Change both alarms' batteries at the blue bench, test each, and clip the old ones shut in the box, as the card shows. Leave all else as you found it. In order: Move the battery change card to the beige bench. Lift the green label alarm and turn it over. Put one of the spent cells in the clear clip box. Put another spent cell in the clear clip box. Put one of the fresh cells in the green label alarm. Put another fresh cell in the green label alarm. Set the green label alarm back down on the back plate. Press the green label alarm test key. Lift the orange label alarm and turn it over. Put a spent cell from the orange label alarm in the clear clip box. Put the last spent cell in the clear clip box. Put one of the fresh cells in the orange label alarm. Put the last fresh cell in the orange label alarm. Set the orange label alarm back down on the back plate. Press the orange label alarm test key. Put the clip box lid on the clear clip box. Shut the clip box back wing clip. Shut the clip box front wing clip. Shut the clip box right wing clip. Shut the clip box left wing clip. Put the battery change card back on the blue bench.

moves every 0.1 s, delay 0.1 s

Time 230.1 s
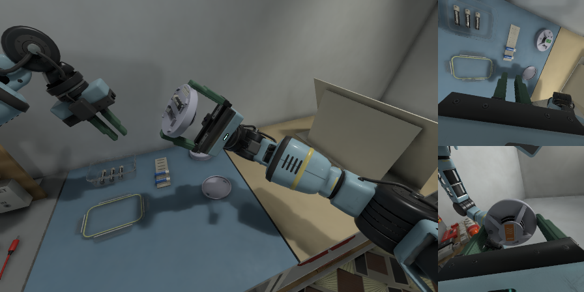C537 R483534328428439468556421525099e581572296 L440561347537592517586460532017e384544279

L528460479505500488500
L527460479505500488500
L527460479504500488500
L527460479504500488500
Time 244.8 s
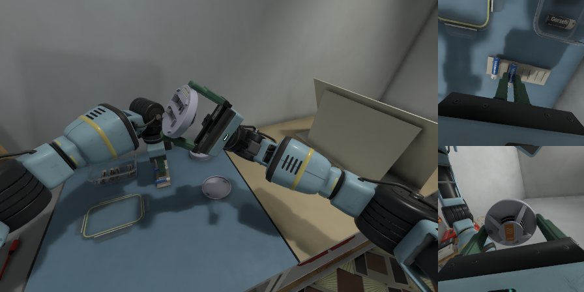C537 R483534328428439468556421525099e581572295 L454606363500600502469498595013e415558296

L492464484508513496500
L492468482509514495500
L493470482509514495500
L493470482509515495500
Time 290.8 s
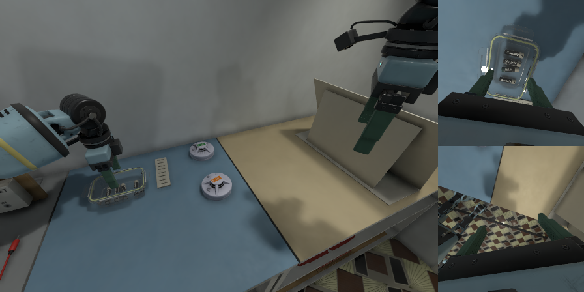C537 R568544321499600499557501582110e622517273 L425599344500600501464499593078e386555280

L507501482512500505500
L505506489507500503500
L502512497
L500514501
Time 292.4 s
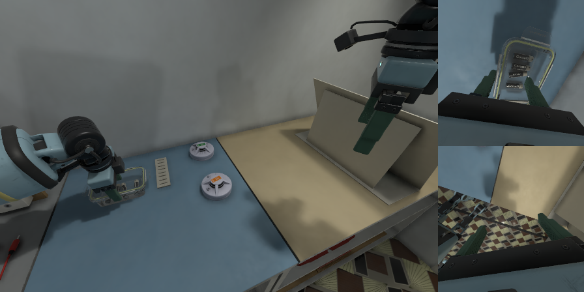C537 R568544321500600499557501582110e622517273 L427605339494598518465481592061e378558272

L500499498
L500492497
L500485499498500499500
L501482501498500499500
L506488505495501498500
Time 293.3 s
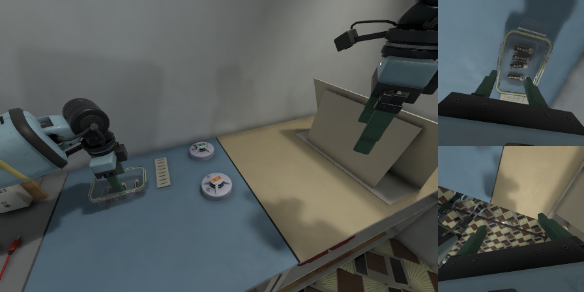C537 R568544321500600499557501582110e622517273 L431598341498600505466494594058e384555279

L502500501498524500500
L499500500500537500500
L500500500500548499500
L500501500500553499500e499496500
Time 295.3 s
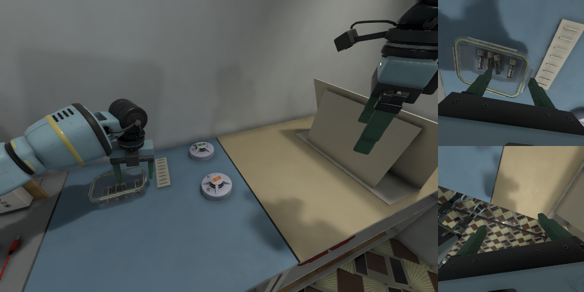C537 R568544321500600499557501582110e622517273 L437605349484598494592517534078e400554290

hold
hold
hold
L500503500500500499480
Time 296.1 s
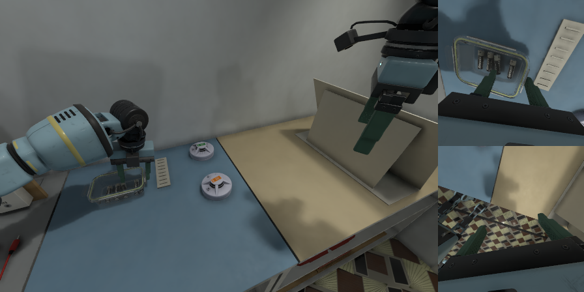C537 R568544321499600499557501582110e622517273 L436605349482598494592519534060e400554290

hold
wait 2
L501498500
L502492501
L500485503
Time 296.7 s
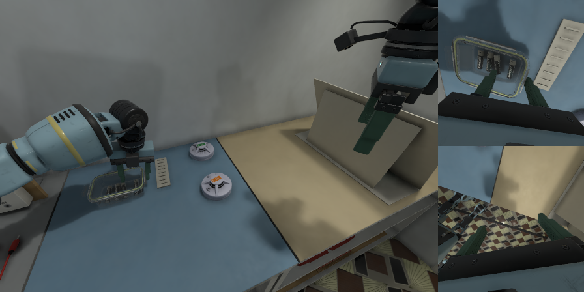C537 R568544321500600499557501582110e622517273 L437605349483598493592518534058e400554290

L495482502501501498507
L482488496503501494500
L469497490504500488510
L462501487505499486500
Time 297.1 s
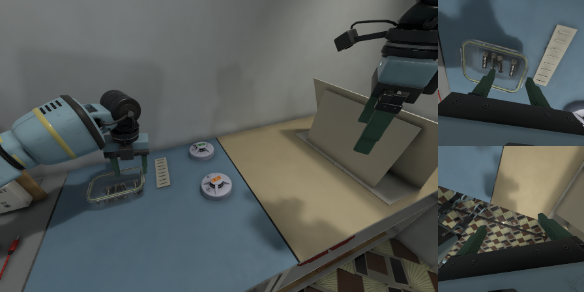C537 R568544321499600499557501582110e621517273 L433598349487599496593513534065e396551288

L462501486505500485506
L464501486505500485500
L466502488504500487500
L478507492503500492500
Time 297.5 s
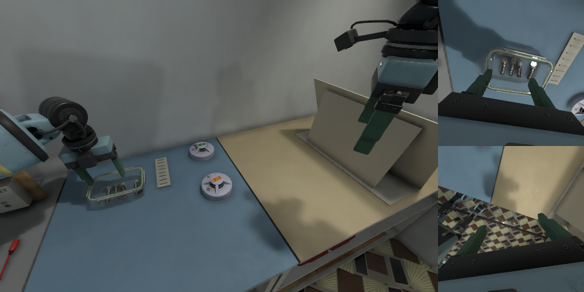C537 R568544321499600499557501582110e622517273 L417599343510599504593490534078e378554272

L493512497
L501513500
L502511501
L502510501
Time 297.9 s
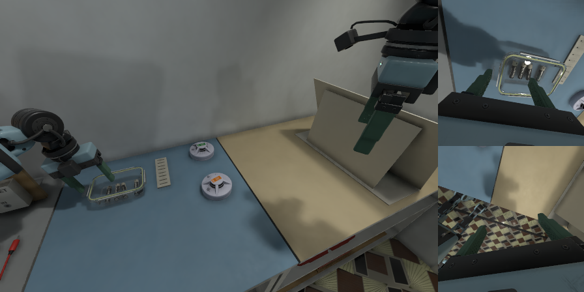C537 R568544321500600499557501582110e622517273 L412603341517598506593482534078e373556266

L502508500
L501505500
hold
hold
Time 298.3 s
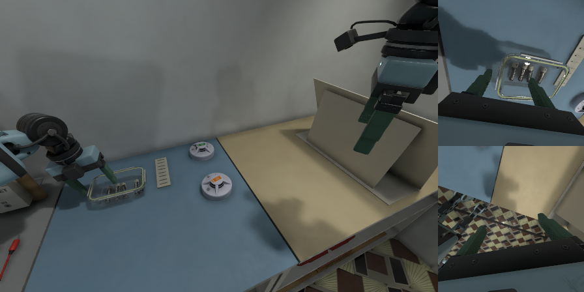C537 R568544321500600499557501582110e622517273 L412605341517598507592482534078e374557267

L500504500499500501480
hold
hold
hold
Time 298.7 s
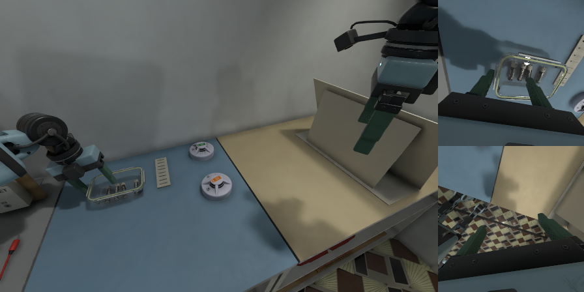C537 R568544321500600499557501582110e622517273 L413605342518598507592481533067e374557267

hold
hold
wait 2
L498500498
L497493498
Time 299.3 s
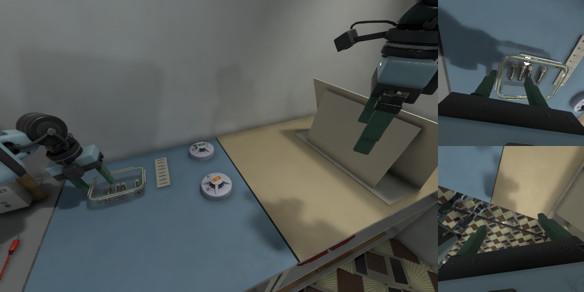C537 R568544321500600499557501582110e622517273 L413605342517598507592481534060e374557267

L499486501
L505479502499499501521e503489506
L515474498498499504500
L523470494498500507531
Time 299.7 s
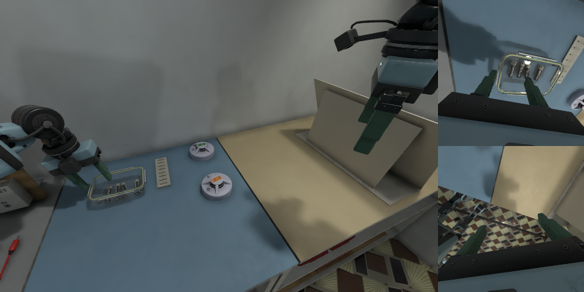C537 R568544321500600499557501582110e622517273 L413599341516598506592483534067e374554267

L527468493497500508500
L527469492497500508517
L523474493497500507500
L517481495498500505500
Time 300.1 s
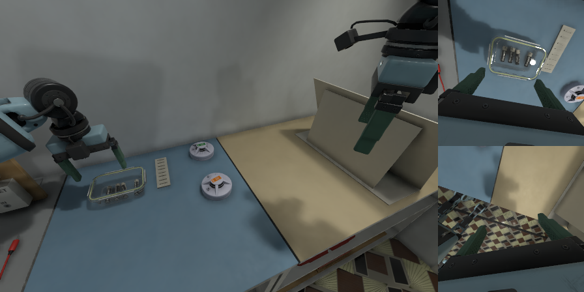C537 R568544321500600499557501582110e622517273 L424586338505600502594494535110e379548274

L509490498
L503498499499500501500
L500500500
hold
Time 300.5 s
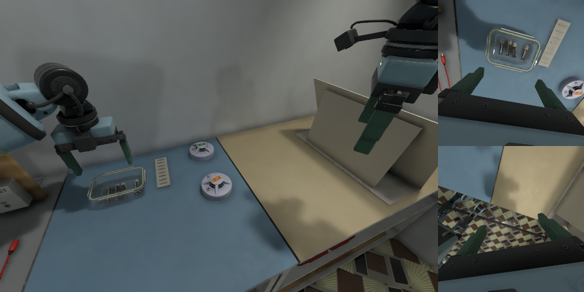C537 R568544321500600499557501582110e622517273 L428581337500600500594500535110e383546278

hold
hold
R500497500 L500498500
R500490500501499500500e499503505 L500490500e501496499
R500481499e498501508 L500481500501500500500e503490499
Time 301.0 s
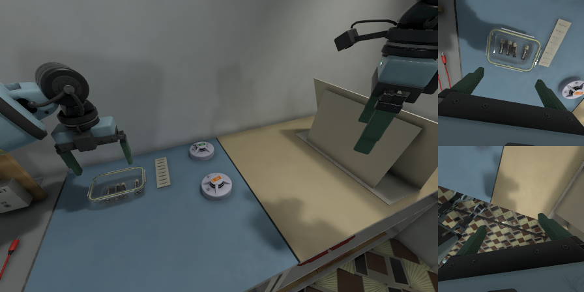C537 R568543321500600499557501582110e622517273 L428580337500600500594500535110e383546278

R500475499501500500500e496492506 L500474500e503483498
R500472499e495484503 L500471500e504481499
R499475499e496481500 L500475500e504482499
R500480500e497481498 L500481499500500500500e503483497
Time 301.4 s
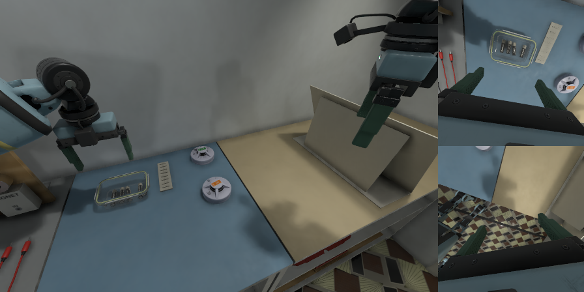C537 R568541324500600501557500582110e620523279 L428578340500600501594500535110e384548281

R500481500e498481497 L500481500e503481496
R500480500e497480497 L500480500e504479496
R500485501e497482496 L500485500e504481496
R500494501499500500500e498486496 L500494500499500500500e505486495
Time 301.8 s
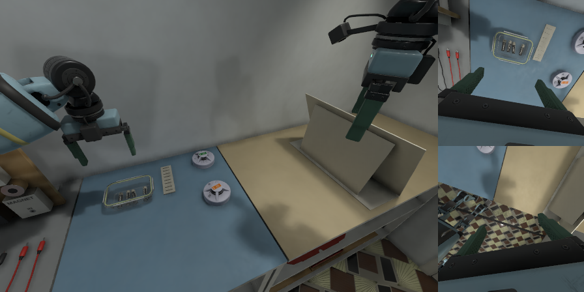C537 R568542328500600501557500582110e619524282 L428579345500600501594500535110e386550284

R500502502 L500503500
hold
hold
hold
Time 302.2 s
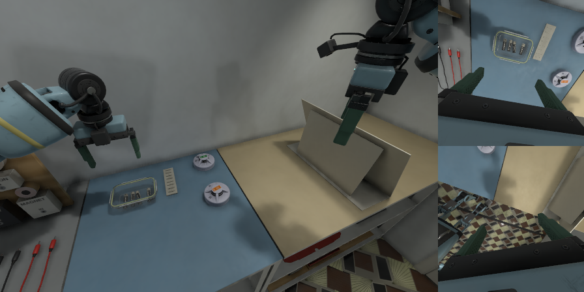C537 R568549333500600499557501582110e618528285 L428586349500600500594500535110e387553287

R500498499500500500500
B500499502
B500496508
B501490519
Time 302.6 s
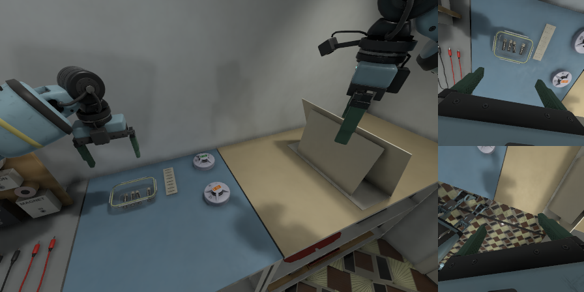C537 R568548333500600500557501582110e618527285 L428585349500600500594500535110e387553287

B502484530
B503479541
B503474550
B504470558
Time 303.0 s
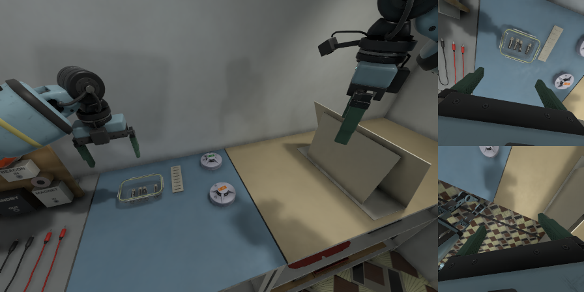C537 R568548333500600500557501582110e618527285 L428585349500600500594500535110e387553287

B505468563
B505466567
B505465568
B505466567
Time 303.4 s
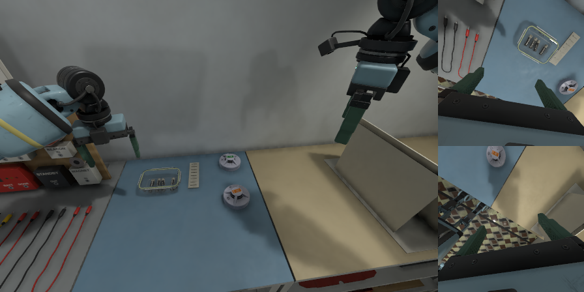C537 R568548333500600500557501582110e618527285 L428585349500600500594500535110e387553287

B505468564
B504470558
B503474551
B503478543
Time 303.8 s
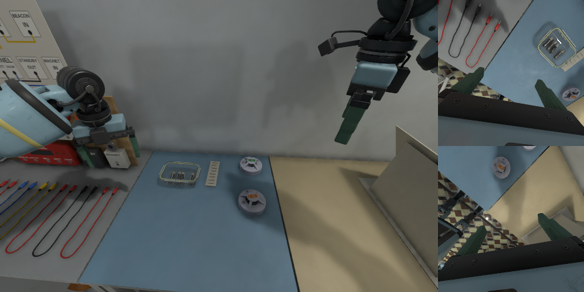C537 R568548333500600499557501582110e618527285 L428584349500600500594500535110e387553287

B502483533
B501489521
R499499500 B501496510
hold
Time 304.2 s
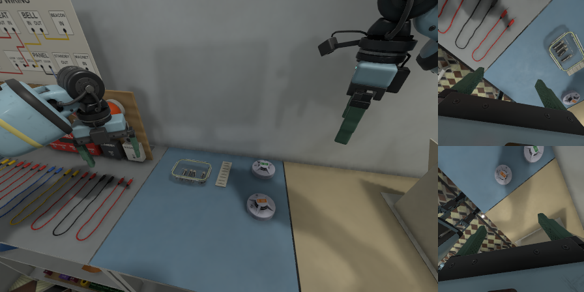C537 R568548333499600499557501582110e618527285 L428584349500600500594500535110e387553287

hold
hold
hold
R507501498499496500500 L497498491e491495493
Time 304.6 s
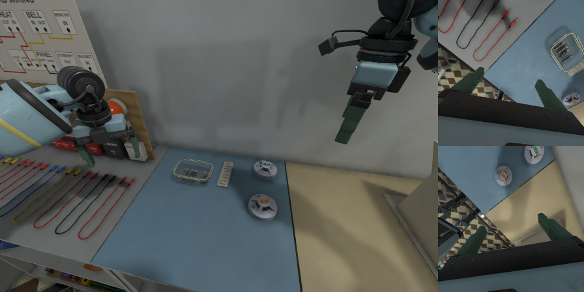C537 R568547333500600500557501582110e618527285 L428585349500600500594500535110e387553287

R514502496498491499495e508498492 L492496480e482490485
R521503493497487499500e512495487 L487493470e475485477
R525502492497484499493e514494485 L486491463e473488472
R528503492496482499500e513494485 L485491460
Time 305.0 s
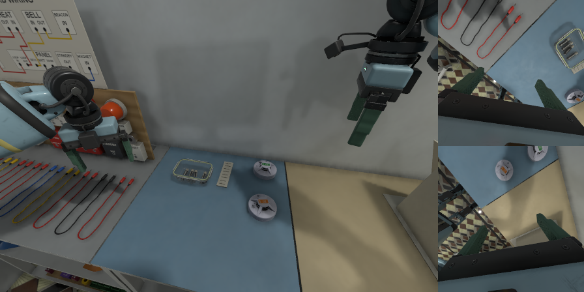C537 R574548331501600497546502589105e621526282 L425583341500600501594500535110e381549281

R528504492496482499497e513494485 L486492462
R528504492496482498500e512494484 L488493468
R529503492496482498497e511494484 L491495476e492495487
R529503492496482499500e510493484 L495497487e493500490
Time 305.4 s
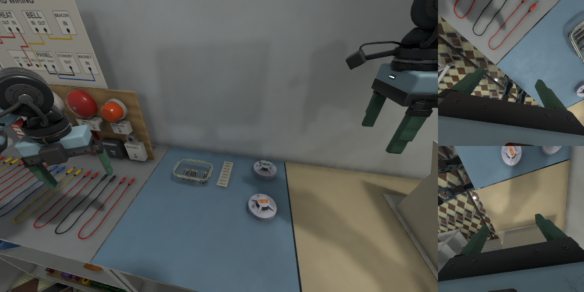C537 R586551328505600492521507598099e627524276 L419580325500600501594500535110e371547269

R529506492496483499497e510495484
R528501493497482498500e508494486
R528504493496482498496e508495485
R528504492496482499500e508497486
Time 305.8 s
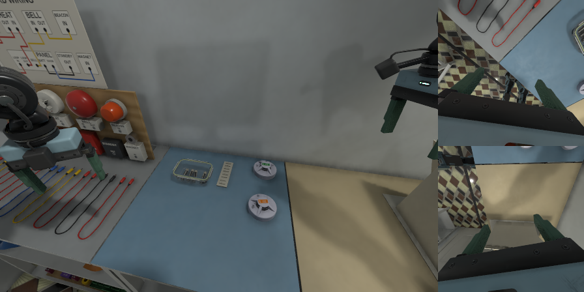C537 R599552324510599488494512599093e631521268 L418579321500600501594500535110e369547266

R529502492496482499497e508497485
R529504493496482498500e507499487
R528503493496482498497e506498488
R528504493496482498500e507499486
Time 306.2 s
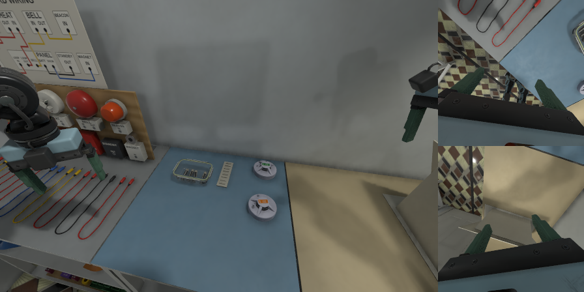C537 R611553321515598486467518593086e635520262 L418579321500600500594500535110e369547266

R528503493496482498497e507500486
R529504492496483498500e507503487
R529503493496483499497e507504487 L500500500
R528503493496482499500e507504487
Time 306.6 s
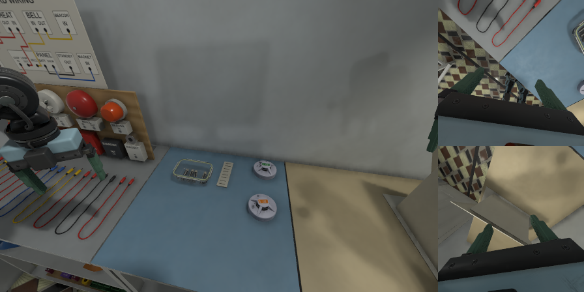C537 R624555318522596485444525579080e638520256 L418579321500600500594500535110e369547266

R528503493496482498497e507505487
R528504493496482498500e507506487
R528505494496482499500
R527505494496482499500
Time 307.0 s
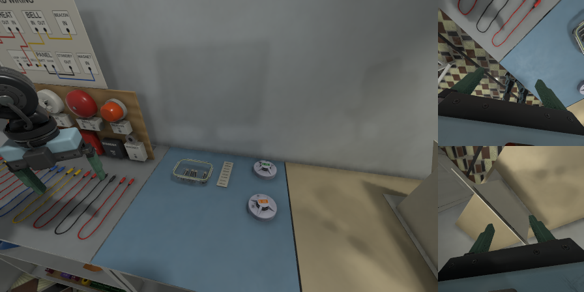C537 R637557315528595486426531560074e641523251 L418579321500600500594500535110e369547266

R525508494496482498496
R520512496497482498500e507517492
R515516497497483498500e507519492
R510517498497486499500
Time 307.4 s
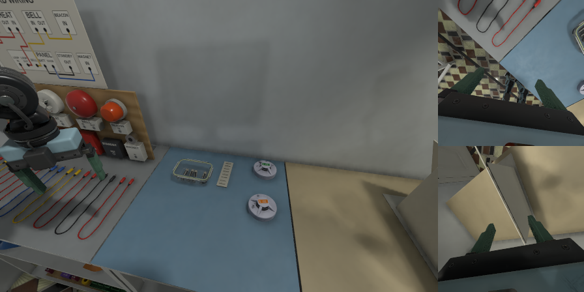C537 R647560313533594490413535535070e644529246 L418579321500600500594500535110e369547266

R506515499498489499500
R502510500498494499500
hold
hold
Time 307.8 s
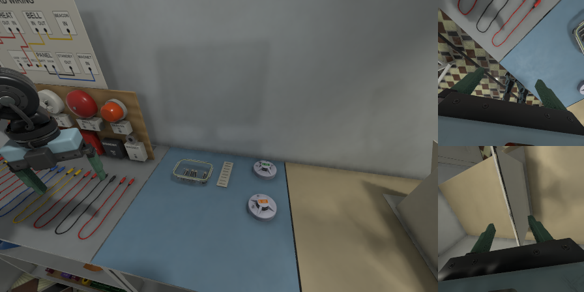C537 R650567312537593492409538519070e646533244 L418579321500600500594500535110e369547266

hold
hold
R504509498500499501500
R507520496
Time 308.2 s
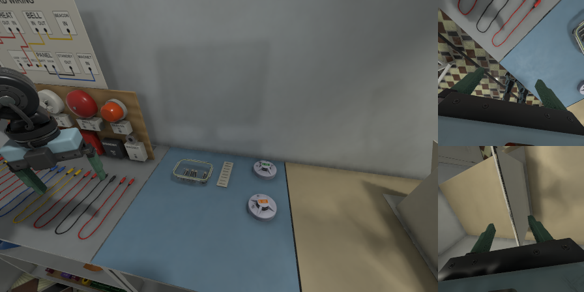C537 R650567313537593492409538519070e646533244 L418579321500600500594500535110e369547266

R510529494501498500500
R511532494501498500500
R511530496
R510525498
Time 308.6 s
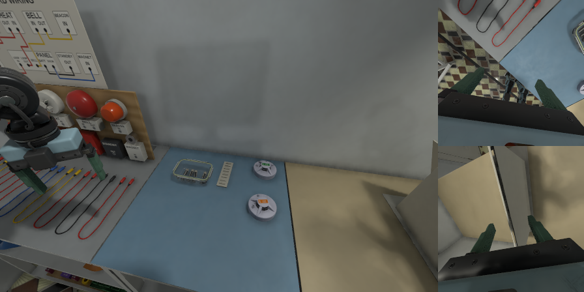C537 R655579310536593493409537517070e648539239 L418579321500600500594500535110e369547266

R508520498
R506514499
R503508499
hold
